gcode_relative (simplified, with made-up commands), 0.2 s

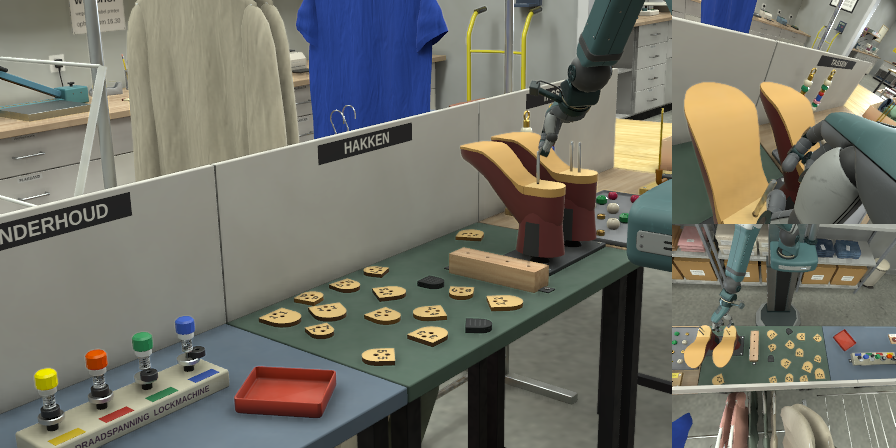R 567 -357 1038, 32 12 -94, 49 -87 6, 14, tips 18 26 106, 18 65 108, 7 44 66. Base. Camera -359 1305 1440, 64 -71 -28, -75 -66 -4

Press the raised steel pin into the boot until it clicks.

G91 G1 X-0.8 Y0.7 Z21.7 A-0.3 B0.4 C0.5 S16.5
M100 (middle) -1.0 0.7 3.0
